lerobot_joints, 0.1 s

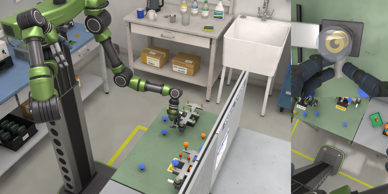R joints 47 81 143 -27 95 -6, 234 -232 1605, 32 22 -92, 47 -88 -5, 126, tips 0 -75 146, 12 74 147, -12 74 147. L joints 9 14 74 30 -89 78, 558 262 914, 7 18 -98, -1 -98 -18, 8, tips 0 12 144, 12 -12 146, -12 -13 146. Torso joints 812. Base. Camera 1125 -1133 2285, -39 70 -61, 88 47 -3
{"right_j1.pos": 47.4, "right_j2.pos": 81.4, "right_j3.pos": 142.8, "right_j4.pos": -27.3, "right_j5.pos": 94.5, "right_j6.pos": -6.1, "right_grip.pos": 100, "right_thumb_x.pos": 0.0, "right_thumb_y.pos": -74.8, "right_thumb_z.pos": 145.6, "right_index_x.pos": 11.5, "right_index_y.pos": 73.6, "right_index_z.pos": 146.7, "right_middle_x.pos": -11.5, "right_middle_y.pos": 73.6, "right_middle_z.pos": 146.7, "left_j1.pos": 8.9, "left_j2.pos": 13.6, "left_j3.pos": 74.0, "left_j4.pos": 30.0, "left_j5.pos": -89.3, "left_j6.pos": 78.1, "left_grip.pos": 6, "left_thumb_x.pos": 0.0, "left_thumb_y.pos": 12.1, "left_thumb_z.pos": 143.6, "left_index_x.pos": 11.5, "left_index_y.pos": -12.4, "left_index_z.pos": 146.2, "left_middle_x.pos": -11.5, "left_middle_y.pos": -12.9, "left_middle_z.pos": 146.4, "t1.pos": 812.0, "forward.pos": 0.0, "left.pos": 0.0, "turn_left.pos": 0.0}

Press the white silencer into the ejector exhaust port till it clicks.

{"right_j1.pos": 47.6, "right_j2.pos": 81.5, "right_j3.pos": 142.9, "right_j4.pos": -27.2, "right_j5.pos": 94.3, "right_j6.pos": -6.2, "right_grip.pos": 100, "right_thumb_x.pos": 0.0, "right_thumb_y.pos": -74.8, "right_thumb_z.pos": 145.6, "right_index_x.pos": 11.5, "right_index_y.pos": 73.6, "right_index_z.pos": 146.8, "right_middle_x.pos": -11.5, "right_middle_y.pos": 73.6, "right_middle_z.pos": 146.8, "left_j1.pos": 8.9, "left_j2.pos": 13.3, "left_j3.pos": 74.6, "left_j4.pos": 30.1, "left_j5.pos": -89.5, "left_j6.pos": 78.1, "left_grip.pos": 0, "left_thumb_x.pos": 0.0, "left_thumb_y.pos": -7.0, "left_thumb_z.pos": 134.5, "left_index_x.pos": 11.5, "left_index_y.pos": 3.7, "left_index_z.pos": 139.1, "left_middle_x.pos": -11.5, "left_middle_y.pos": 3.2, "left_middle_z.pos": 139.3, "t1.pos": 812.0, "forward.pos": -0.5, "left.pos": 0.0, "turn_left.pos": 0.0}
